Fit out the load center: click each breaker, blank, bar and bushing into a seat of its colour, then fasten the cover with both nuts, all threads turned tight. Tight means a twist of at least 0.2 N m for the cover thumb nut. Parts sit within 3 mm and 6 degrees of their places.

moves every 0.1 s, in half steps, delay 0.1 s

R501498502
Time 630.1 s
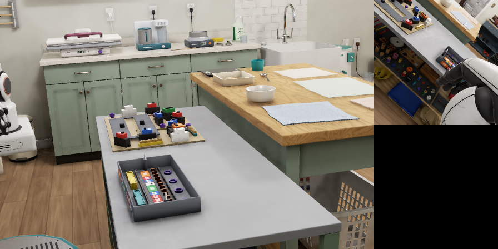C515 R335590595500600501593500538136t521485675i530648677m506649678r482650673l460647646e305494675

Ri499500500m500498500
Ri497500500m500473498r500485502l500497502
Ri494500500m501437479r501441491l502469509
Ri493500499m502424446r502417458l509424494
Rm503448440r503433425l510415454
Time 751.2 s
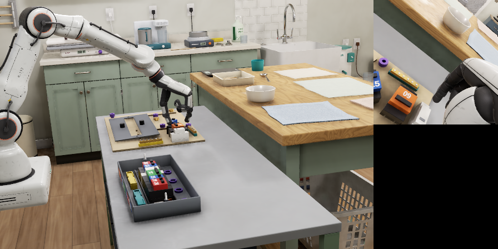C515 R483621714499600499597501526032t522530676i522603678m509562605r486557594l469556584e376515647

R499496496
hold
hold
hold
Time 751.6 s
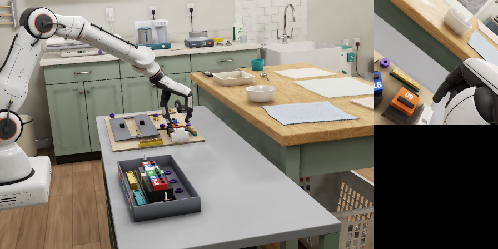C515 R483622715500600500597500526032t522530676i522603678m509562605r486557594l469556584e376515647

R499496496
R500496494
hold
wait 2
R499510498
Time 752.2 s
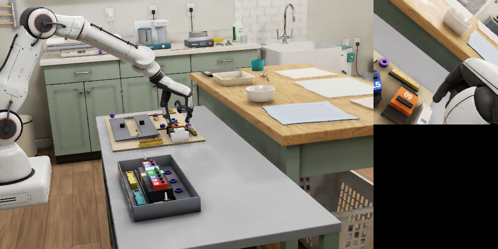C515 R484621715500600500597500526032t522530676i522603678m509562605r486557594l469556584e376515646

R498524499502502501500t500503500i500497500
R498532499
R499530498t500508499i500492499m500500497r500501497l501500498
R499522498t500501500i500498500m499500500r500501500l501500500
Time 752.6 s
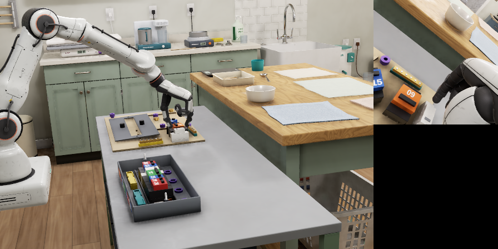C515 R484626715499600500597501525028t522532676i522601678m509562605r486557594l469556584e378516648

R499514498t500505499i500494499m500500499r500500499l501500499
R499506498t499498500i499502500m500500502r500499502l500500501
R499502498
Rt500497501i500503501r500500501
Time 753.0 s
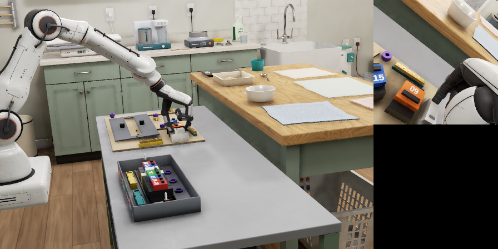C515 R484630715499600501597501525023t522536676i522597678m509562604r486557593l470556584e379517648

Ri500497501
Ri500496500
Ri500494500
Ri500493500
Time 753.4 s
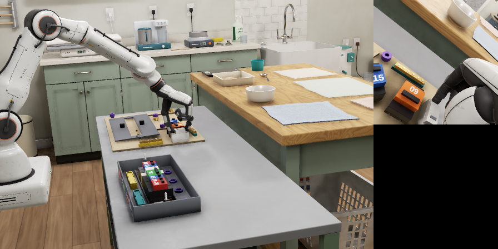C515 R484630715500600501597500525026t521532677i522598679m509562605r486557594l470556584e379517648

Ri500494500
Ri500492500
Rt500506499i500495498
Rt500512498i501491497m500500497r500501497l500500498
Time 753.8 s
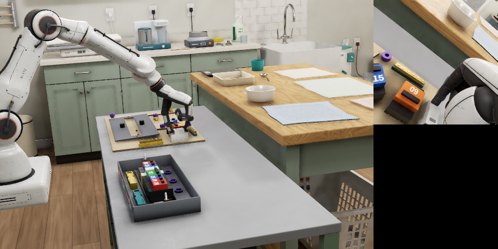C515 R484630715500600501597500525024t521531677i521592679m509562605r486557594l470556584e379517648

Rt501518496i502486495m500499495r500500496l501500496
Rt501518496i502485496m500500495r500500496l501501496
Rm500500495r500500496l501501496
Rt501516497m500500496r500500496l501501497
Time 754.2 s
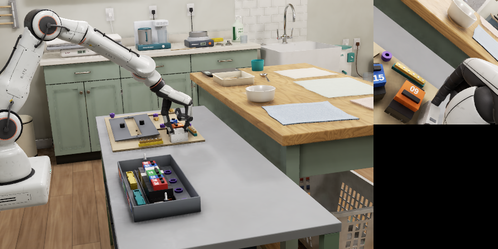C515 R484630715499600501597500525022t521533676i521591678m509562601r486557590l470556581e379517648

Rm500500496r500501496l501501497
Rm500500496r500501496l500501497
Rm500500496r499501496l500501497
R499486498t501517497m500500496r499501496l500501497
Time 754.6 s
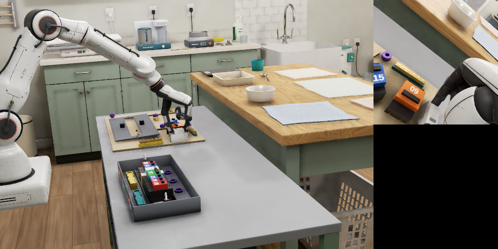C515 R484630715499600501597500525022t521533677i521591678m509562595r486558585l470558576e379517648

R499464498m500500496r499501497l500501497
R499434496
R500410494m500502498r500502498l500501499
R503416482500492500500
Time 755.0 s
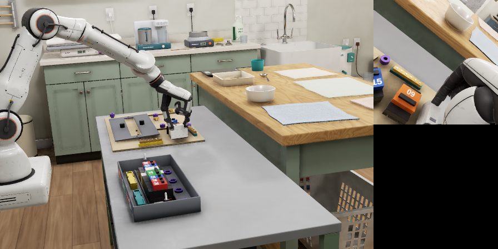C515 R483623714499600501597500525022t521534677i521592678m510562590r486559581l469559573e376516647

R504448464500480500500
R506478454499470502500
R507496452499466502500
R508506455502466501500
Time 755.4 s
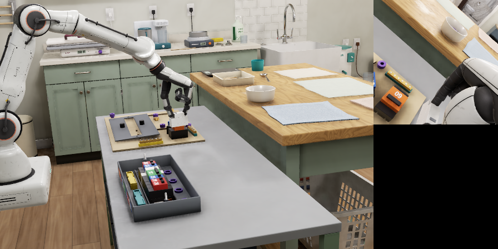C515 R484611708500600500593500537022t521534677i521592678m510564589r486560580l469560572e373512641

R506510454502466501500
R506510456502466501500
R505512460502466501500
R507512458502464501500
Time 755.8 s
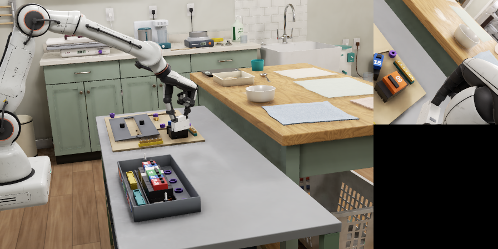C515 R486613699499600500580501560022t521534677i521592678m510564589r486560580l469560572e375512637

R508512455502462501500
R507512452502458501500
R506516448502452501500
R509518442501448502500
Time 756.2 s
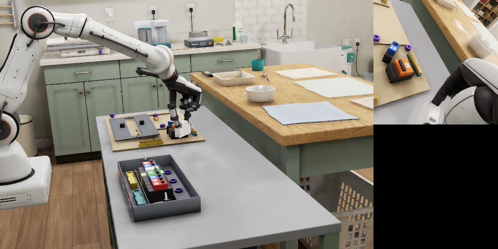C515 R488616690500600500559500581022t521534677i521592678m510564589r486560580l469560572e381514633

R510520439501446502500
R510522434501444502500
R507530438501448502500
R506538446499456504500
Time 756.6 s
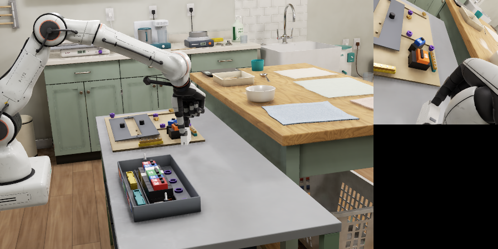C515 R490620678500600501522499598022t521534677i521592678m510564589r486560580l469560572e392521629

R504542462499468504500
R502540476499480504500
R499532489497490503500
R497520495
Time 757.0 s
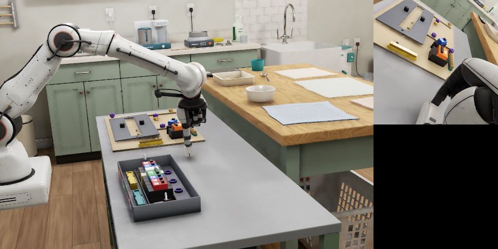C515 R492629670499600502497498600022t521534677i521592678m510564589r486560580l469560572e402529627

R498508499
R499506498
R498504499
hold
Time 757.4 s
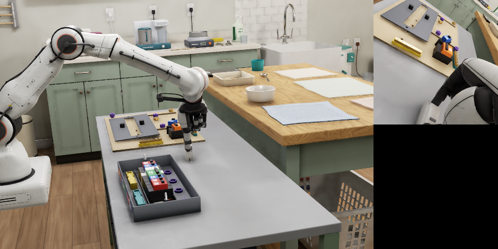C515 R492632669498600500495499600022t521534677i521592678m510564589r486560580l469560572e404531627

R498500499
hold
Rt500514497i502486496r500501499
Rt500506499i501494499
Rt500499500i500501500r500499500
Ri500501500r500499500
Rt500499500i500502500
Rt500498500i500502500
Rt500496500i500504500
Rt500494500i500511500m500497505r500498506l501497504
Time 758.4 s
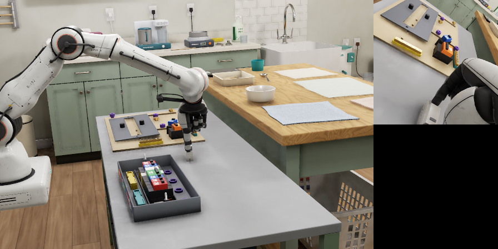C515 R492632669498600500495499600027t521531677i521594678m510564589r486560580l469560572e404531627

Rt500497500i500512500m500499505r500498505l500498504
Rt501500500i500511500m499498511r500498510l501497507
Rt500503500i500501500m499500509
Ri500497500m499500508r500500506l500500502
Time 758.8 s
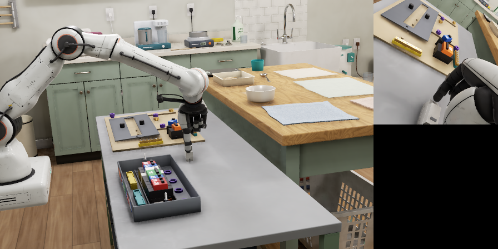C515 R491632669498600500495500600035t521528677i521607678m509561599r486557588l469556579e404531627

Rm500501504r500500503l500500502
Ri500498500m500500503r500500503l501499503
Rl501499504
hold
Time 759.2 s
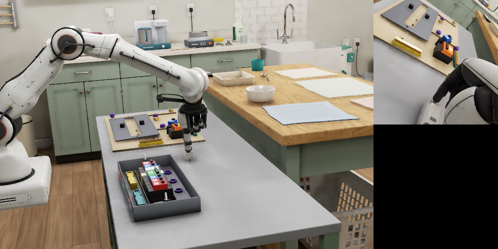C515 R492632669498600500495500600032t521530677i522604678m509562605r486557594l470555583e404531627

hold
hold
R498498501
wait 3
R499476498
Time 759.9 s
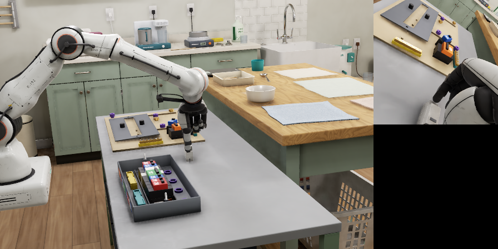C515 R491632669498600500495500600031t521530677i522604678m509561605r486557594l470555584e404531627

R499456498500502500500
R501458498501512498500
R498480499500526500500
R498492499500538500500
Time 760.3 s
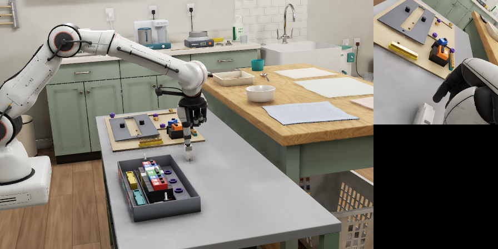C515 R492626669499600501499499600031t521530677i522604678m509561605r486557594l470555584e401528627

R498492499501548498500
R498492499501552498500
R498492499501556498500
R498492499501556498500
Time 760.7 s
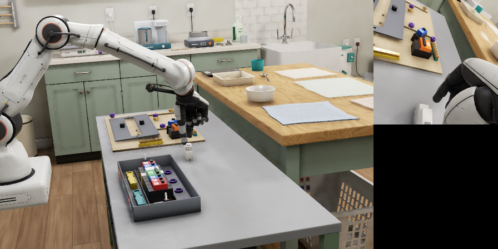C515 R492625669498600501533500594031t521530677i522604678m509561605r486557594l470555584e392521627

R496492499499556498500
R498492499499556498500
R498492499499556496500
R498494501499550498500
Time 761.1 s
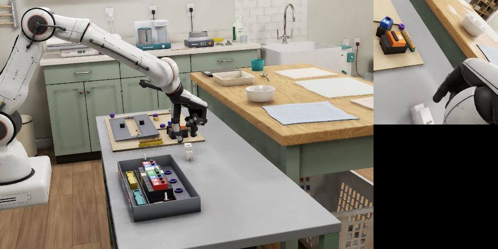C515 R492624669498600502569500572031t521530677i522604678m509561605r486557594l470555584e382515628

R498496501499542498500
R498496499497538497500
R498494499496534499500
R498494501498532499500
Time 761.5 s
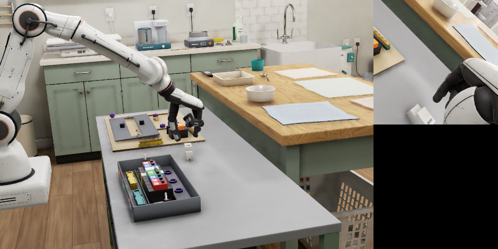C515 R491623669499600502590500545031t521530677i522604678m509561605r486557594l470555584e375512629

R498496501499530498500
R498496499499530498500
R498496499498532499500
R498496499498532499500
